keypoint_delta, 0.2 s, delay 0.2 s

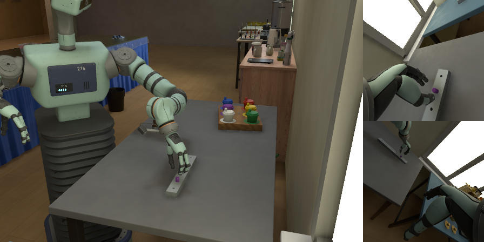R -475 361 840, 0 100 0, 88 0 -47, 81, tips 13 -10 103, 18 89 104, 3 90 105. L -13 509 920, 0 100 1, -67 -1 74, 29, tips 13 -18 104, 20 -60 105, 5 -60 105. Base. Camera 575, 0 35 94, 100 0 0

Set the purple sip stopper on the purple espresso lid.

R500500500t500500500i500500500m500500500 L499511498502499495496499502t500499500m500500500 B500500500
